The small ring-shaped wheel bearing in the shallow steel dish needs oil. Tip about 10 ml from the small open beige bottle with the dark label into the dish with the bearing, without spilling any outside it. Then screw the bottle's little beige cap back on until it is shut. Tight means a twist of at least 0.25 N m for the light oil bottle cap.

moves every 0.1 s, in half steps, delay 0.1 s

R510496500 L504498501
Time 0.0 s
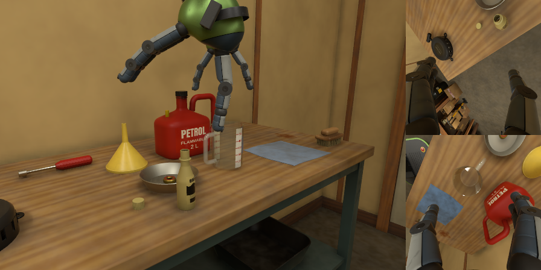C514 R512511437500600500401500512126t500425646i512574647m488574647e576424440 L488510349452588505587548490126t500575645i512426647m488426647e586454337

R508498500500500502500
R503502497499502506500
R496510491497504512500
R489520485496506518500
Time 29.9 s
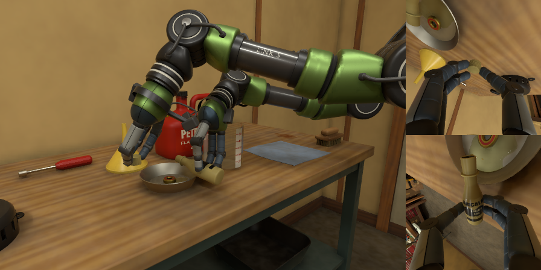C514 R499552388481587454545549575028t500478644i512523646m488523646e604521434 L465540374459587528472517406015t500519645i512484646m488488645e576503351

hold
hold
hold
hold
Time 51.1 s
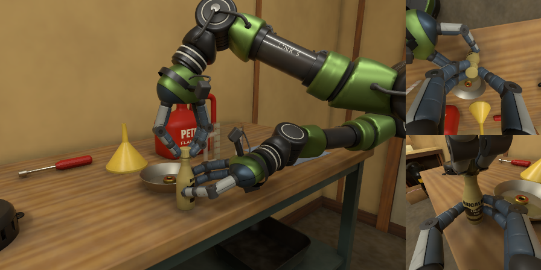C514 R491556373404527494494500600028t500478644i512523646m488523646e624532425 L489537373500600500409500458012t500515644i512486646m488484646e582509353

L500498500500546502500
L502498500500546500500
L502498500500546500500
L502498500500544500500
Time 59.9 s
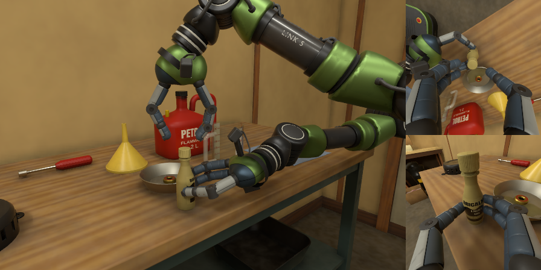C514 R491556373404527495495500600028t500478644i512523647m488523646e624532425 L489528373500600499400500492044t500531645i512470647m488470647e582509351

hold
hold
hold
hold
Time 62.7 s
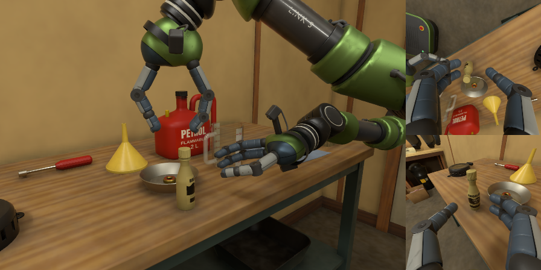C514 R509546374404527495495500600057t500462645i512537647m488537647e641538430 L487521355500600499400500492044t500531645i512470647m488470647e578508344

hold
hold
hold
hold
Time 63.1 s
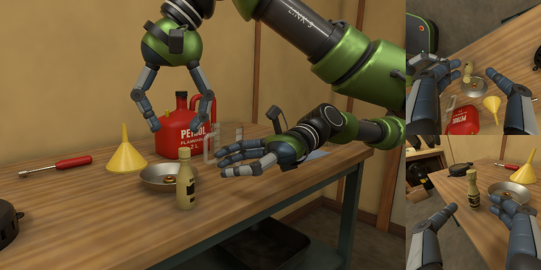C514 R509546374404527495495500600057t500462645i512537647m488537647e641538430 L487521355500600499400500492044t500531645i512470647m488470647e578508344

hold
hold
hold
hold
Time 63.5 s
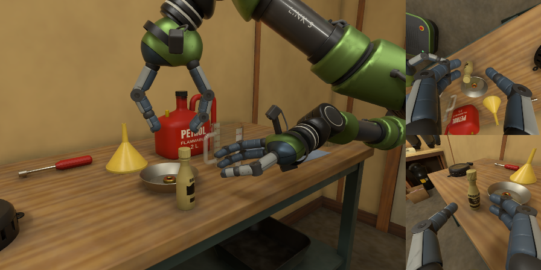C514 R509546374404527495495500600057t500462645i512537647m488537647e641538430 L487521355500600499400500492044t500531645i512470647m488470647e578508344

done
